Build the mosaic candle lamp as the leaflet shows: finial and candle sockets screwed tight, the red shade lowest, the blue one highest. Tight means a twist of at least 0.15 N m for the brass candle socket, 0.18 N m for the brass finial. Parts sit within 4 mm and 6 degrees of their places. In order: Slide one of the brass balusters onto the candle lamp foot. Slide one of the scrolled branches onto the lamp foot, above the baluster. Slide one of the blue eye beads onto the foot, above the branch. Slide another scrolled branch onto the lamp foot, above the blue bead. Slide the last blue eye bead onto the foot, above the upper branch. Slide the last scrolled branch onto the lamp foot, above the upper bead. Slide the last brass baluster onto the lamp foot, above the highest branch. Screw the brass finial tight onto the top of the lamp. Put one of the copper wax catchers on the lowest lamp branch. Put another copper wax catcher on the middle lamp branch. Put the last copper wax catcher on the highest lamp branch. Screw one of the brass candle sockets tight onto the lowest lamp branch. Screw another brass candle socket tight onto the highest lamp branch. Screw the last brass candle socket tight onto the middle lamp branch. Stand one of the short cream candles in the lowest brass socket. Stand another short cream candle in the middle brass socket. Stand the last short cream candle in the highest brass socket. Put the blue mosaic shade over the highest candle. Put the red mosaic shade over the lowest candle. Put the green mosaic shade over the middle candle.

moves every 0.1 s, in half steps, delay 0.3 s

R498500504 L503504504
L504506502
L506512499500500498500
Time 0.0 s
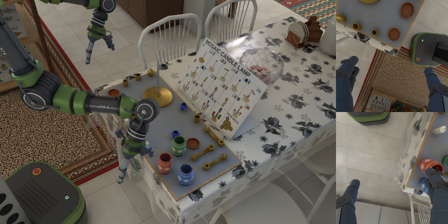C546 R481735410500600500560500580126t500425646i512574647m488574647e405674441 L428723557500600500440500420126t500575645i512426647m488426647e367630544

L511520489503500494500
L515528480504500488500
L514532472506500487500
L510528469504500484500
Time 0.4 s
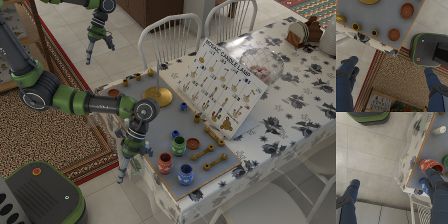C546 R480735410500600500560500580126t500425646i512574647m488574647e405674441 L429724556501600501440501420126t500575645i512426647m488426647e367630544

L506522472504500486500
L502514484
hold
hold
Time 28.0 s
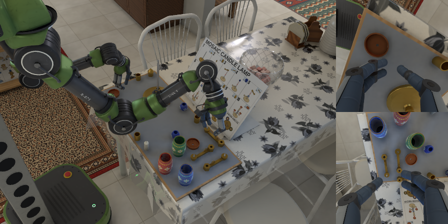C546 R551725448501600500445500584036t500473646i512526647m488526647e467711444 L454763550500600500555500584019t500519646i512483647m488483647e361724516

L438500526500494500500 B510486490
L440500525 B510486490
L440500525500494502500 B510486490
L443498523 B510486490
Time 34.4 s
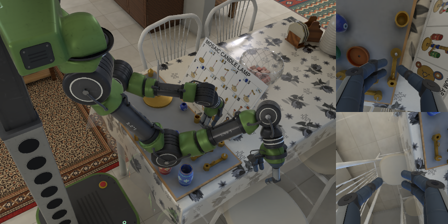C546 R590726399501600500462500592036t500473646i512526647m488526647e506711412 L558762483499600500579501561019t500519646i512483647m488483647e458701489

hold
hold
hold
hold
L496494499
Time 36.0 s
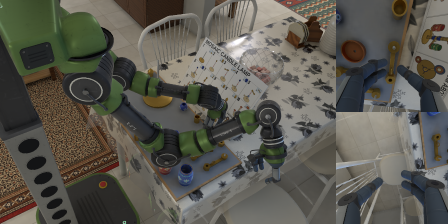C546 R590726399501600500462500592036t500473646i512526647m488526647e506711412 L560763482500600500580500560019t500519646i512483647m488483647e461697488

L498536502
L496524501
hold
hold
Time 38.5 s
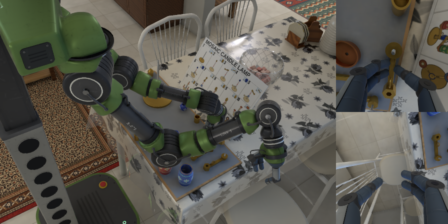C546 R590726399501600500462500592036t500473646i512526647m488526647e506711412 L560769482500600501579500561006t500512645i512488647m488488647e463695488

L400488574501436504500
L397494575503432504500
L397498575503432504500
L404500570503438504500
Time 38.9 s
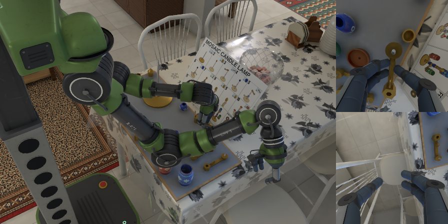C546 R590726399501600500462500592036t500473646i512526647m488526647e506711412 L549761489499600501561500579006t500511645i512488647m488488647e454704491

L413500565501448504500
L429498553501462504500
L447498539499474504500
L469500522499486504500
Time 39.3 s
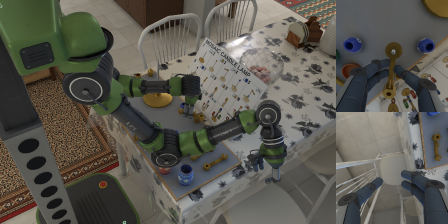C546 R590726399501600500462500592036t500473646i512526647m488526647e506711412 L532760502497600501526500597006t500511645i512488647m488488647e443712495

L485498510500492502500
L494500503t500481491m500518492
hold
hold
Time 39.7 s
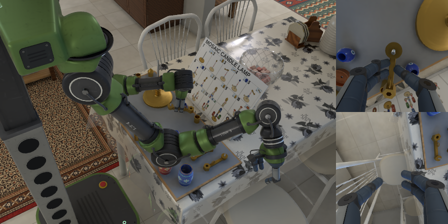C546 R590726399501600500462500592036t500473646i512526647m488526647e506711412 L522760510495600500507500600006t500511645i512488647m488488647e438716498

hold
L498494502
Re498494500 L498488500e502490500
R498500500e496488499 L498482500e502484500
Re492482501 L498476500e502476500
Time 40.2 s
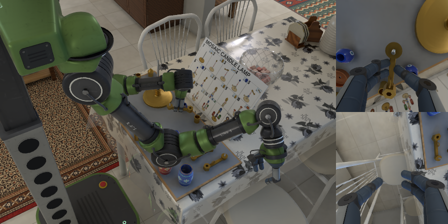C546 R590726399501600500462500592036t500473646i512526647m488526647e506711412 L521761510494600500506500600006t500512645i512489647m488488647e437716499

Re490478501 L498472502e502470500
Re488474500 L498466502e502464500
R496500501e486468500 L498460502e502460500
Re486464500 L498454500e502454500
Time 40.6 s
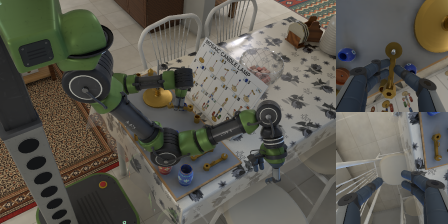C546 R590726399501600500462500592036t500473646i512526647m488526647e505709412 L521758510494600500506500600006t500512645i512489647m488488647e438714498

Re486462500 L496450499e502450500
Re486460500 L496448499e502450500
Re486460500 L496448499e502450500
Re488458500 L498446500e502450500
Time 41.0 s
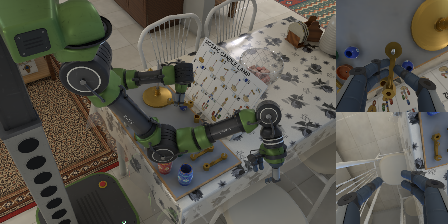C546 R590726399501600500462500592036t500473646i512526647m488526647e503704412 L521752510494600500506500600006t500512645i512489647m488488647e438707499

Re488458500 L498446502e504448501
Re488456500 L498446502e504448501
Re490456501 L498448502e502448500
R496496499e492454501 L498450500e502448500
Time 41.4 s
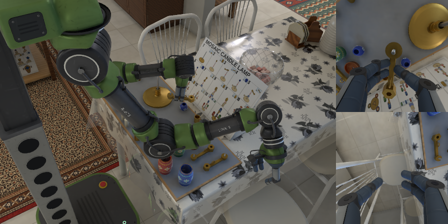C546 R590726399501600500462500592036t500473646i512526647m488526647e500697412 L521743510494600500506500600006t500512645i512489647m488488647e438698498

Re492454499 L498454500e502450500
Re494458499 L496460499t500482491m500519491e502454500
Re496466499 L496464499e502462500
Re498472500 L496470501e502470500
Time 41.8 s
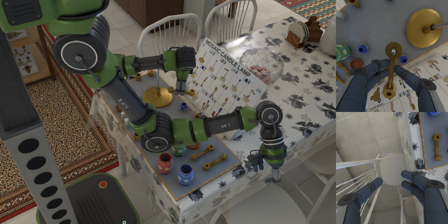C546 R590726399501600500462500592036t500473646i512526647m488526647e498689411 L521734510494600500506500600006t500512645i512489647m488488647e438689499

R498496502 L498476502e502478500
L498482502e502484500
hold
hold
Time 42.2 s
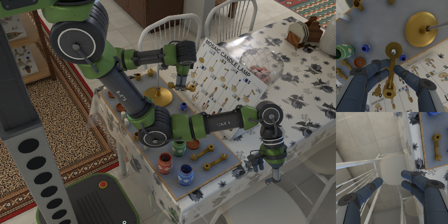C546 R590726399501600500462500592036t500473646i512526647m488526647e497683411 L521727510494600500506500600006t500512645i512489647m488489647e437683498

hold
hold
B498495500
B495488500
B493485500
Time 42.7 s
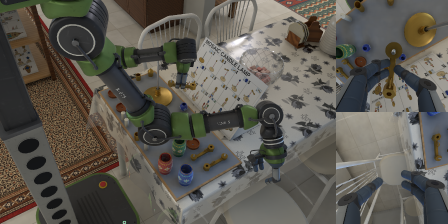C546 R590726399501600500462500592036t500473646i512526647m488526647e497681411 L521725510494600500506500600006t500512645i512489647m488489647e437681499

B495491500
R497498496
hold
hold
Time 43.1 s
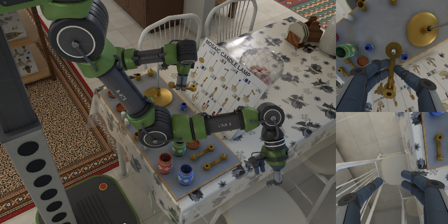C546 R590726396501600500462501592036t500473646i512526647m488526647e497681407 L522725506494600500506500600006t500512645i512489647m488489647e438681494

hold
hold
hold
hold
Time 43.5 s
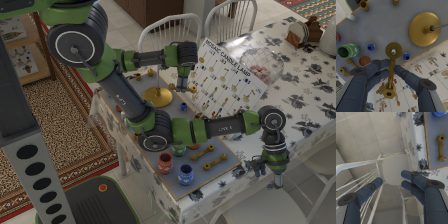C546 R590726395501600500462500592036t500473646i512526647m488526647e497681406 L522725505494600500506500600006t500512645i512489647m488489647e438681494

hold
hold
hold
hold
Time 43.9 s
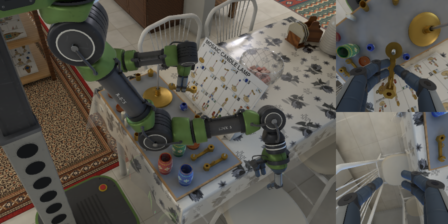C546 R590726394501600500462500592036t500473646i512526647m488526647e497681406 L522725505494600501506500600006t500512645i512489647m488489647e438681493

hold
R491506509500514500500t500505500i500494500m500495500 L480492512
R485516522500528500500 L462484527
R479524540500546500500t500505500i500494500m500495500 L439476551
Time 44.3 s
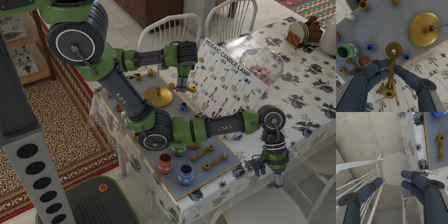C546 R590726395501600500462500592036t500473646i512526647m488526647e497681406 L522725505494600500506500600006t500512645i512489647m488489647e438681494

R474530549502558498500t500505500i500494500m500495500 L423470567
R473534555504568497500t500503499i500497499m500498499 L411466577
R473536555507574495500t500510497i500492498m500493498 L405464580
R477536553507576489500t500503499i500497499m500498499 L403462580
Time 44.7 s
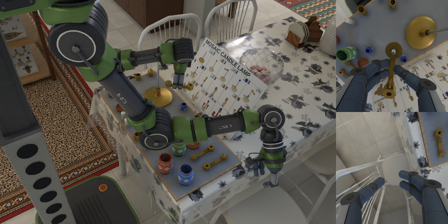C546 R589728398501600500475500597027t500477646i512521647m488522647e498681408 L517723509494600500506500600006t500512645i512489647m488489647e433683495

R479536552510576481500t500509497i500492498m500493498 L401462580502500500500
R481536550515574476500t500499501i500500501m500501501 L405464577
R482532548520572472500t500497502i500503501 L412468571
R484530544522570473500 L430474558t500483492i500517492m500519490
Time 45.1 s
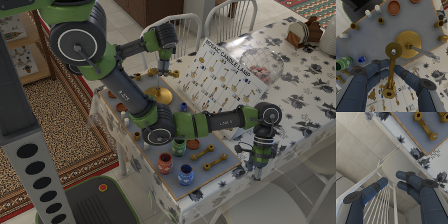C546 R584735407505600502519497598014t500484644i512515646m488516645e499680411 L501717523495600500506500600006t500512645i512489647m488489647e420688499

R487526541523570475500 L448480542
R487526539527572479500 L471488524
R487524537528572485500 L487494510
R486524532527574491500
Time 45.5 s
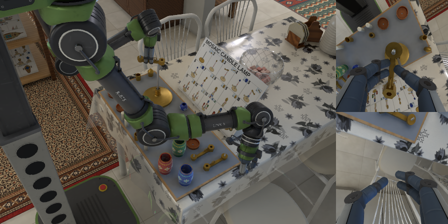C546 R582741416523597507558481580016t500483645i512516646m488517646e494683411 L486712536495600500506500600006t500512645i512489646m488489647e410690500

R484522530524574499500
R480524530524574505500
R476524531523574513500
R474524533520574519500
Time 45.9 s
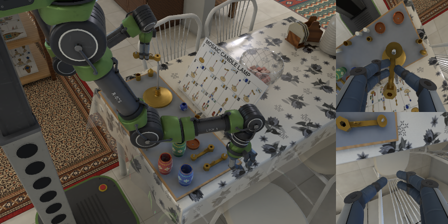C546 R580746423536593508583464543018t500482646i512517647m488517646e489685411 L482710539495600501506500600006t500512645i512489646m488489646e408690500

R471524535517572526500
R469526536514570532500
R467528538512568536500
R462530544510570536500
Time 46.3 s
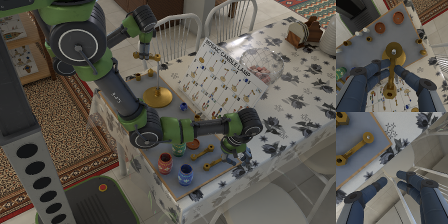C546 R577751429533594504594467497018t500482646i512517647m488517646e490685411 L482710539495600501506499600006t500512645i512489646m488489646e408690500

R460530547506570533500
R459530549505568527500
R464528548504564519500
R471524541505552511500
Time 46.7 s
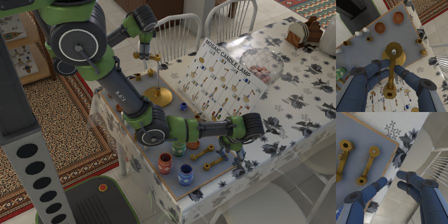C546 R571756435514599500588487455018t500482646i512517647m488517646e495682412 L482710539495600501506499600006t500512645i512489646m488489646e408690500

R476520531503540504500
R486512518502524500500
hold
hold
